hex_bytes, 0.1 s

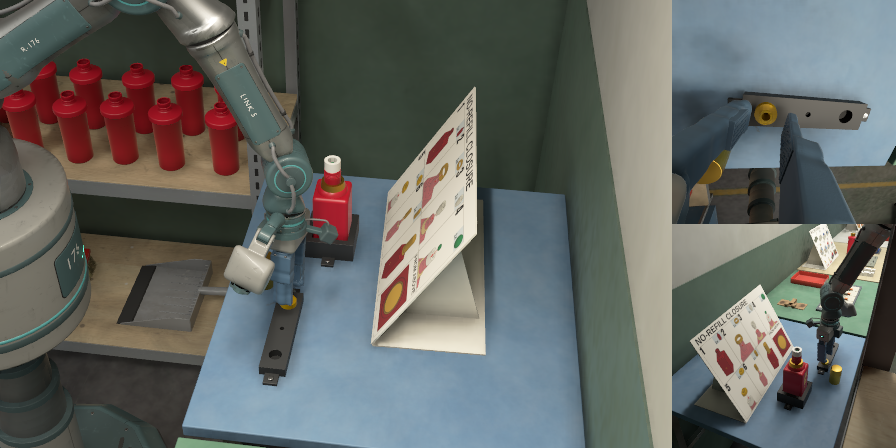R -87 1098 1128, -4 99 -13, -31 -14 -94, 38. Base. Camera 1955, 0 64 77, 100 0 0

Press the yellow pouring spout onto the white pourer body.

800800800800800800932800800800
